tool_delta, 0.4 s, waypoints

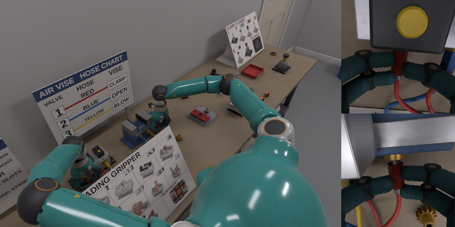R -57 845 809, -3 100 2, 70 1 71, 6, tips 0 -13 129, 12 11 130, -12 9 130. L -337 843 503, -1 100 -1, 65 1 76, 6, tips 0 13 129, 12 -11 131, -12 -9 131. Base. Camera 884, 0 67 74, 100 1 0

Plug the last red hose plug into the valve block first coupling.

R515500501500501502494t500519487i500483490m500485490 L516500500500501500494t500480486i500517489m500516490 B500500500
